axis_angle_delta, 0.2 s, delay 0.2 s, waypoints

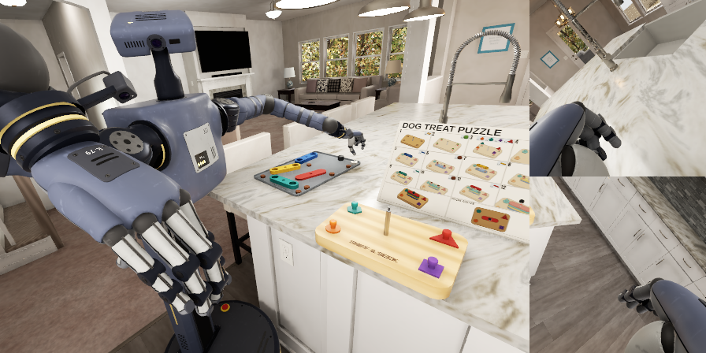R 366 -439 1233, 0 0 -100, 100 0 0, 96, tips 15 -12 123, 21 106 124, 4 106 125, -13 107 122, -28 104 102. L 530 679 987, 24 24 -94, -67 -66 -34, 23, tips 14 -21 125, 15 -73 125, 6 -44 74, -10 -40 66, -21 -39 60. Base. Camera 540 -584 1409, -35 85 -40, 94 34 -9

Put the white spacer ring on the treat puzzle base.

right position: 0.0 0.0 0.0
left position: 0.0 -0.1 -3.0; gripper: 2.2; thumb: 0.0 -0.1 -0.1; index: 0.0 0.1 0.0; middle: 0.0 0.0 -0.1; ring: 0.0 0.0 0.0; little: 0.1 -0.1 -0.1
base: 0.0 0.0 0.0
